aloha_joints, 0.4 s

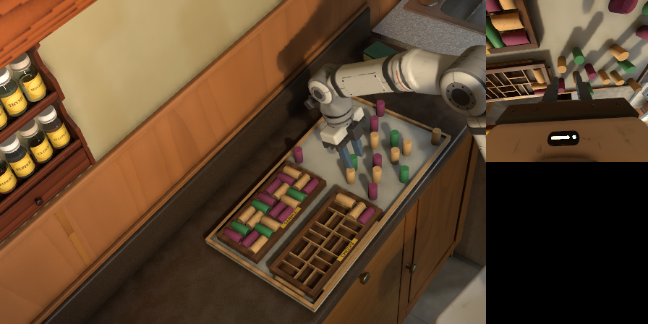R joints -5 24 100 -3 71 -1, 529 30 1004, -24 -7 -97, 14 -99 4, 33. Torso joints 475. Base. Camera -170 787 2174, 56 -36 -74, -66 -74 -14
[-0.088, 0.418, 1.744, -0.052, 1.232, -0.021, 0.30, 0.475, 0.000, 0.000, 0.000]

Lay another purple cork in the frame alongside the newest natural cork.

[0.056, 0.310, 1.896, -0.022, 0.870, -0.178, 0.30, 0.475, 0.000, 0.000, 0.000]
